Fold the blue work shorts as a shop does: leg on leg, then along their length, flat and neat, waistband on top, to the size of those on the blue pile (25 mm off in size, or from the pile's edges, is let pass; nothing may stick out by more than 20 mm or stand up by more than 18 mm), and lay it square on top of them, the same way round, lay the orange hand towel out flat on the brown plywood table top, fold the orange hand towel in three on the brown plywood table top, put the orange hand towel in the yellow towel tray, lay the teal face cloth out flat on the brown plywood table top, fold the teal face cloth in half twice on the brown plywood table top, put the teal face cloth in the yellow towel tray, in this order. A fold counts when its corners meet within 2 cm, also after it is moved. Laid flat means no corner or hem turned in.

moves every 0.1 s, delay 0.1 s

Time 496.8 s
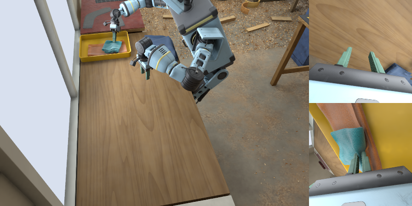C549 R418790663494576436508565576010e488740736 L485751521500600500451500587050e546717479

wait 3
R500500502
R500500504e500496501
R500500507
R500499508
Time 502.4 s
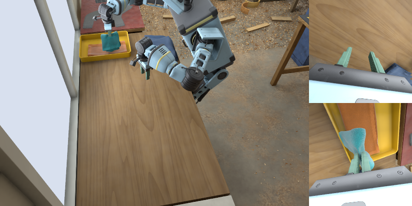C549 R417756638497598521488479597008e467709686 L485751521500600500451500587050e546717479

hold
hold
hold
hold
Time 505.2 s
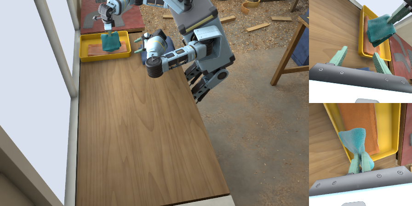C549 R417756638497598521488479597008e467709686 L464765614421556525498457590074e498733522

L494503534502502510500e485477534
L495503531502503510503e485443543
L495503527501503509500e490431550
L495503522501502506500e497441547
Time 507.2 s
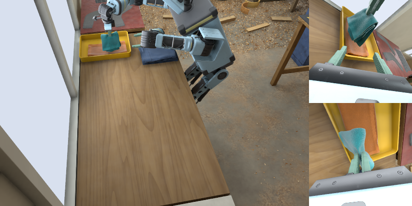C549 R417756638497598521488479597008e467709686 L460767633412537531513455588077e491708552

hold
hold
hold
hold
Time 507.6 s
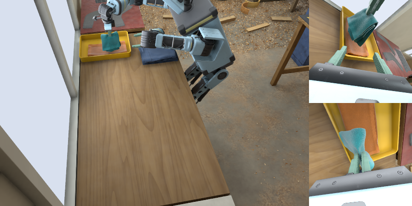C549 R417756638497598521488479597008e467709686 L460767633412537531513455588077e491708552

hold
hold
R500499497500501500500
R499499493500502500500
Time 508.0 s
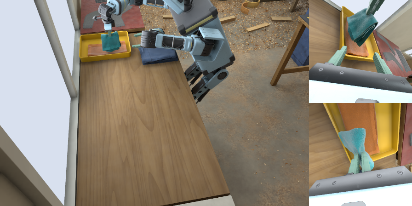C549 R417756638497598521488479597008e467709686 L460767633412537531513455588077e491708552

R498498490501502500500
R497498488501503500500
R497499487500504500500
R497501487500504500500
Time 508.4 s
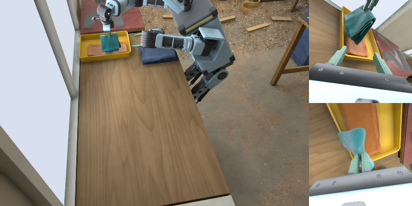C549 R416755633499598521492479597008e467709681 L460767633412537531513455588077e491708552

R497503488
R497506491500502501500
R498509498
R499510505
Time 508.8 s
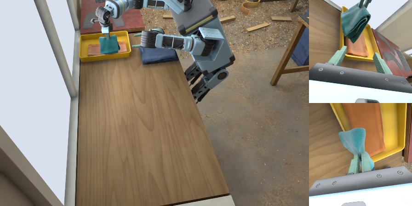C549 R415757629499598521496479598008e467710674 L460767633412537531513455588077e491708552

R500508510
R501505513
R501504514
R501504513
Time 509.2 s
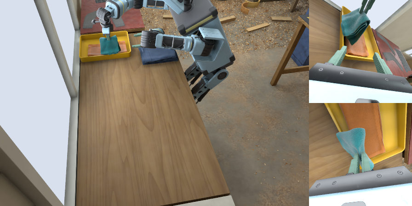C549 R415760634499598521496479598008e467712679 L460767633412537531513455588077e491708552

R501505512
R501505513
R501505513
R501506512
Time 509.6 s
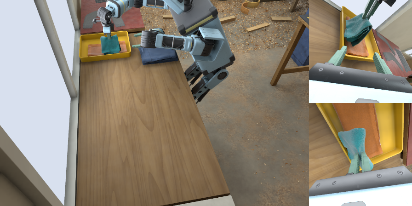C549 R416762639499598521496479598008e467713685 L460767633412537531513455588077e491708552

R501507512
R501507511
R501507511
R501507511
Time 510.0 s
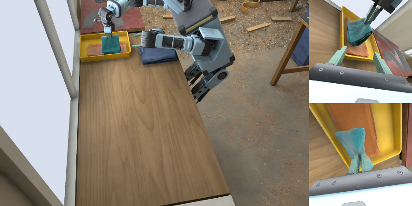C549 R416765644499598521496479598008e467714690 L460767633412537531513455588077e491708552

R501507511
R501508510
R501507508
R500505506
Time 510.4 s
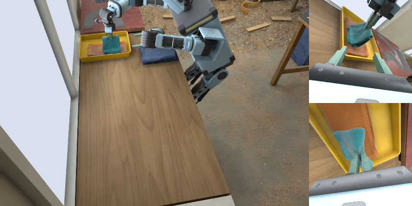C549 R416768649499598521496479598008e468716695 L460767633412537531513455588077e491708552

R500502503
hold
hold
R500500500
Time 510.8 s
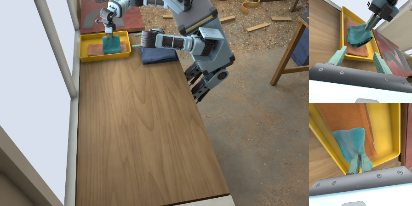C549 R416769650499598521496479598008e468716696 L460767633412537531513455588077e491708552

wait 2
R500501502
R500502505
R500504508
R500505510500501499500
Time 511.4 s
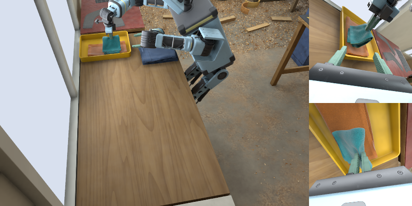C549 R416770651499598521496479598008e468716697 L460767633412537531513455588077e491708552

R500506510
R500506510
R500507510
R500507510
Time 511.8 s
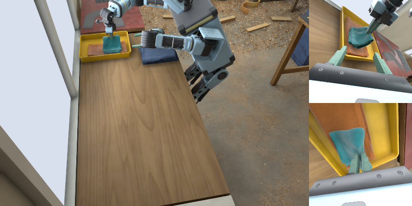C549 R416772655500598521496479598008e469718701 L460767633412537531513455588077e491708552

R500507510
R500507509
R499507509
R499507509
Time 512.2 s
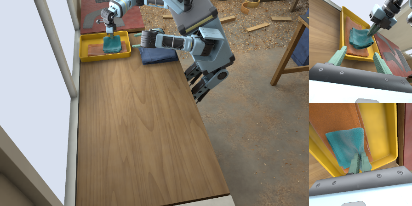C549 R416775659500598521496479598008e469719704 L460767633412537531513455588077e491708552

R500508508
R500508508
R500507507
R499505505
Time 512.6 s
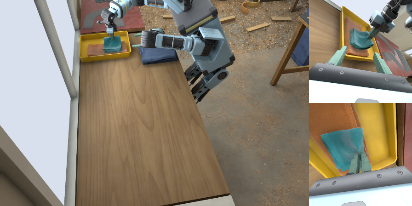C549 R416779663500598521496479598008e470721707 L460767633412537531513455588077e491708552

hold
hold
R500500500
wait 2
R500502501
R500504502499500500500
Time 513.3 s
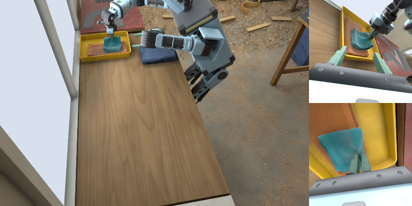C549 R416780664500598521496479598008e470721707 L460767633412537531513455588077e491708552

R500506503498500500500
R500507504497500501500
R500508505497500501500
R500509505496501500500
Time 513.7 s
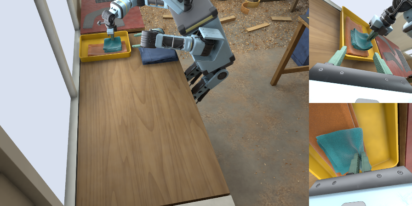C549 R416783665499598518496482598008e471723709 L460767633412537531513455588077e491708552

R500509504495501500500
R500508503494500500500
R500506502495500500500
R500505502496500500500
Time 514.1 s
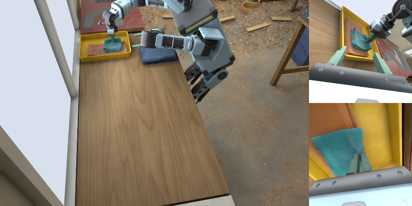C549 R416786667499599511496489599008e473725713 L460767633412537531513455588077e491708552

R501503501
hold
hold
hold
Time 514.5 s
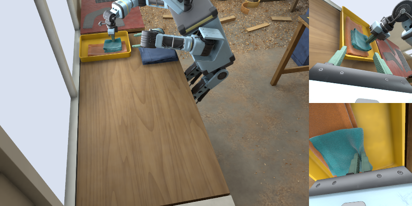C549 R416788668499600508496492600008e473726715 L460767633412537531513455588077e491708552

R500500501499500499510
R499500503499500499516
R499501504
R500500505500500500512
R500499506
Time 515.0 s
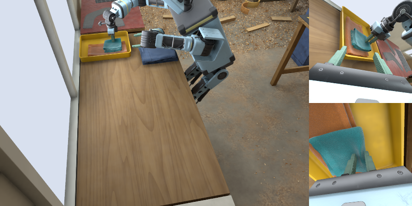C549 R416788669500600507496493600024e473726716 L460767633412537531513455588077e491708552

R499499507500500500506e502496504
R499499506
R500497504
R501496502
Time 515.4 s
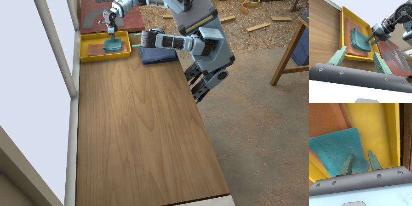C549 R416788671500600507496493600042e474725717 L460767633412537531513455588077e491708552

R500494500
hold
hold
R500500500
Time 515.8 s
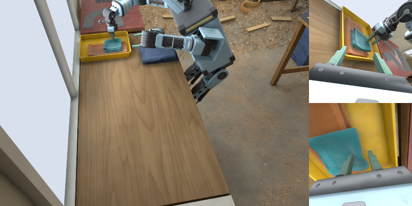C549 R416786672500600507496493600042e474724718 L460767633412537531513455588077e491708552

hold
R500499500
R500494500
R501488499499500500500
R502483498
R503481496499500500500
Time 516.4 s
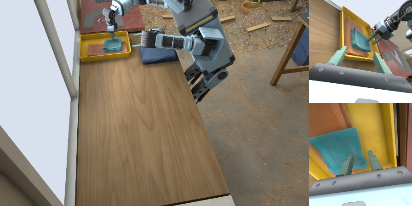C549 R416783672500600506496494600042e474723718 L460767633412537531513455588077e491708552

R505482490498500500500
R507485484498500500500
R509489479498500500500
R510492476498500500500
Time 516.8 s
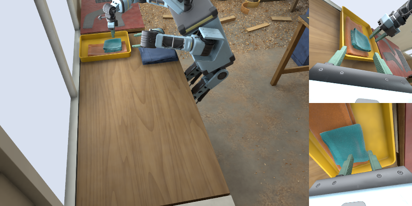C549 R418776668500600504496496600042e475721718 L460767633412537531513455588077e491708552

R510496476498500499500
R509499477
R508502477499500500500
R508502477499500500500
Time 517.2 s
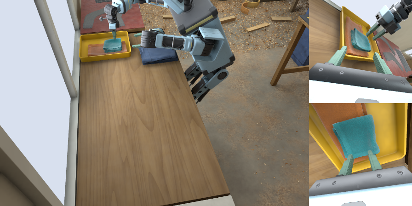C549 R422773657500600501496499600042e473720714 L460767633412537531513455588077e491708552

R506503481499500500500
R504503487499500500500
R502502493
hold
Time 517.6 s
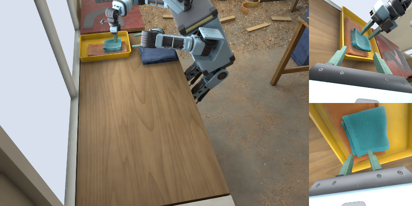C549 R425775649500600500496500600042e471721710 L460767633412537531513455588077e491708552

hold
hold
R501502500501500500500
R501505498503500500500
R502508496505500500500e498497492
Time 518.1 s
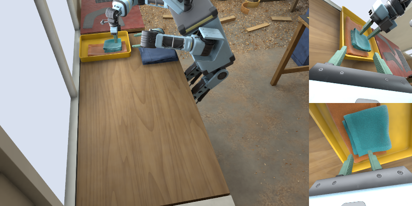C549 R425775648500600500496500600042e471721710 L460767633412537531513455588077e491708552

R502510496506500501500
R502510497506500501500
R502512498507500500500
R501511499507500500500
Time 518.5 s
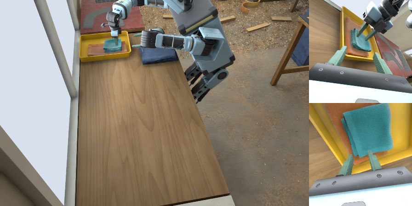C549 R426779647499600509496491600042e470721706 L460767633412537531512455588077e491708553

R501511499506500500500
R501512500505500500500
R501512500
R500512501
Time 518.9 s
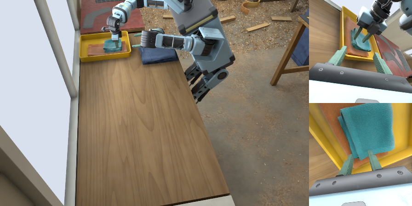C549 R426784646500598518496482598042e468722701 L460767633412537531513455588077e491708553

R500512501
R500510501501500500500
R500506501
R500503500
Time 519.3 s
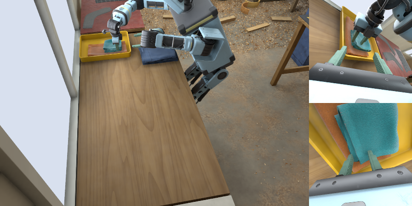C549 R426789647500598519496481598042e468725700 L460767633412537531513455588077e491708553

hold
hold
hold
R500500500496500500500
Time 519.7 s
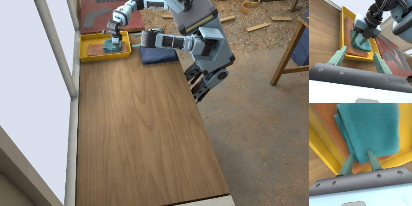C549 R426790647499598519496481598042e468725700 L460767633412537531513455588077e491708553

R500501499494500500500
R500501500494500500500
R500501500495500500500
hold
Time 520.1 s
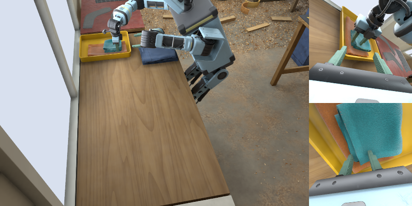C549 R426790647499599512496488599042e469726703 L460767633412537531513455588077e491708552

R500500500499500500496
R500500499
R500501499500500500497
R500501498
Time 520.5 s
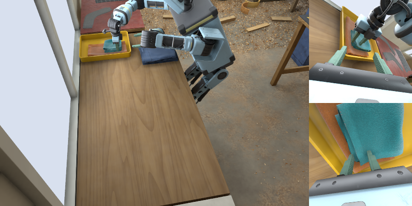C549 R426790647499599510496490599035e469726704 L460767633412537531513455588077e491708552

R500500498
hold
hold
hold
R500501500499500500500
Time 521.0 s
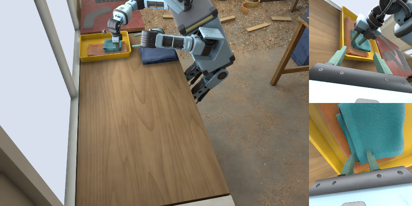C549 R426790646499599510496490599035e469726704 L460767633412537531513455588077e491708553

R500501501498500500500
R500501502498500499500
R500501503498500499500
R500501503
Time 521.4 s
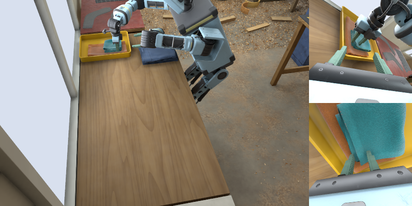C549 R426791646500600508496492600035e470727705 L460767633412537531513455588077e491708553

hold
R500500502
R500501503
hold
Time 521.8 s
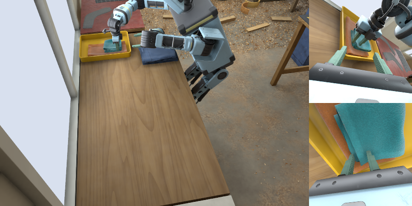C549 R426791647500600507496493600035e470727706 L460767633412537531513455588077e491708553

hold
R500500501
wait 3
R500498500
R500496500
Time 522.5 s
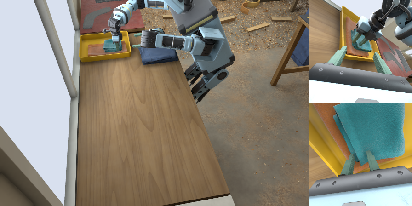C549 R426791648500600507496493600035e470727707 L460767633412537531513455588077e491708553

R500493500500500501500
R500492500500500501497
R501491501500500500509
R501492500501500500500
